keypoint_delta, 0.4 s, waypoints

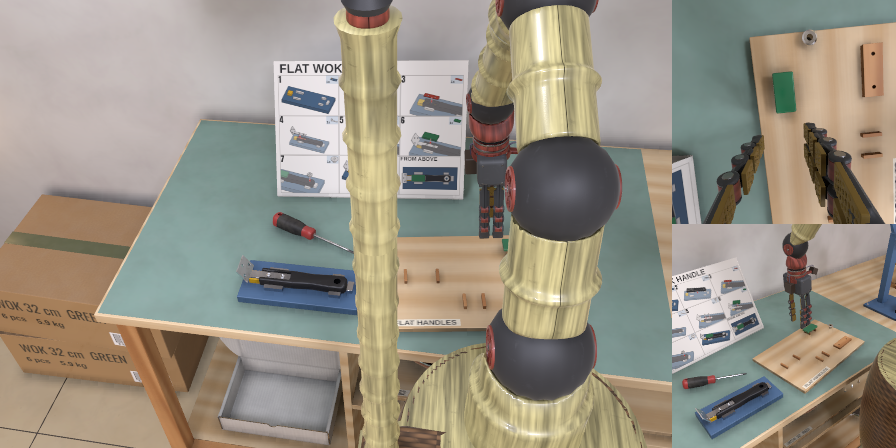R 245 982 1003, 8 100 -3, -9 -2 -100, 48. Camera 1080, -4 70 72, 100 6 0

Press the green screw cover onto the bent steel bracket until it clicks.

R570527484476499507484501506
